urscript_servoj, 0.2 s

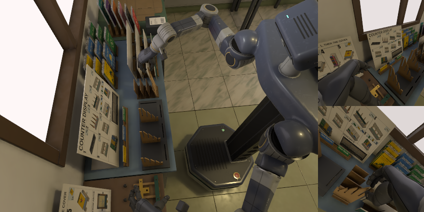R joints 71 91 -77 103 75 -75 34, 497 -309 953, -7 0 -100, 100 -1 -7, 14, tips 15 32 124, 24 62 125, 6 62 126, -10 40 66, -22 39 59. L joints 56 66 -38 73 90 -94 -3, 534 300 1004, -13 -55 -83, -93 35 -9, 96, tips 15 12 123, 21 -106 124, 4 -106 125, -13 -107 122, -28 -104 102. Torso joints 487. Base. Camera 503 367 1750, -4 -49 -87, -99 11 -1
servoj([1.2354, 1.5797, -1.3454, 1.8042, 1.3146, -1.3042, 0.5989]) # right
rq_move(217) # right
set_thumb([0.015, 0.032, 0.124]) # right
set_index([0.024, 0.062, 0.125]) # right
set_middle([0.006, 0.062, 0.126]) # right
set_ring([-0.010, 0.040, 0.066]) # right
set_little([-0.022, 0.039, 0.059]) # right
servoj([0.9716, 1.1589, -0.6628, 1.2788, 1.5628, -1.6382, -0.0537]) # left
rq_move(0) # left
set_thumb([0.015, 0.012, 0.123]) # left
set_index([0.021, -0.106, 0.124]) # left
set_middle([0.004, -0.106, 0.125]) # left
set_ring([-0.013, -0.107, 0.122]) # left
set_little([-0.028, -0.104, 0.102]) # left
set_torso([0.487])
set_base([0.000, 0.000, 0.0000])

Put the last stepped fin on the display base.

servoj([1.2467, 1.5517, -1.3696, 1.8239, 1.2821, -1.2878, 0.6058]) # right
set_ring([-0.010, 0.040, 0.065]) # right
set_little([-0.021, 0.039, 0.059]) # right
set_base([0.000, 0.000, 0.0001])
